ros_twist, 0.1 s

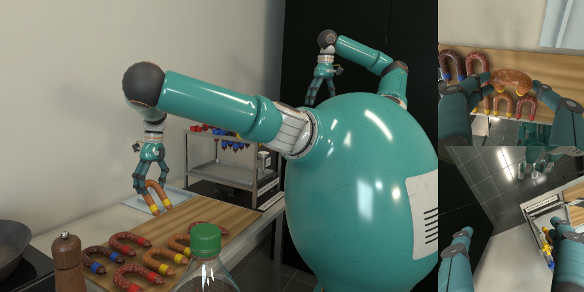R 329 -278 403, 0 0 -100, 0 100 0, 126, tips 0 -75 146, 12 74 147, -12 74 147. L 401 425 150, -2 9 -100, 39 -91 -9, 64, tips 0 42 145, 12 -40 147, -12 -37 146. Base. Camera -476 757 504, 81 -54 -23, -55 -83 1

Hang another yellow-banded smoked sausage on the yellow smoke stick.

right_twist: {linear: {x: 0.000, y: 0.000, z: 0.000}, angular: {x: 0.00, y: 0.00, z: 0.00}}
right_gripper: {position: 0.126}
right_thumb: {thumb_x: 0.000, thumb_y: 0.000, thumb_z: 0.000}
right_index: {index_x: 0.000, index_y: 0.000, index_z: 0.000}
right_middle: {middle_x: 0.000, middle_y: 0.000, middle_z: 0.000}
left_twist: {linear: {x: 0.048, y: -0.137, z: 0.198}, angular: {x: 0.01, y: -0.07, z: 0.00}}
left_gripper: {position: 0.049}
left_thumb: {thumb_x: 0.000, thumb_y: 0.000, thumb_z: 0.000}
left_index: {index_x: 0.000, index_y: 0.000, index_z: 0.000}
left_middle: {middle_x: 0.000, middle_y: 0.000, middle_z: 0.000}
cmd_vel: {linear: {x: 0.000, y: 0.000}, angular: {z: 0.00}}
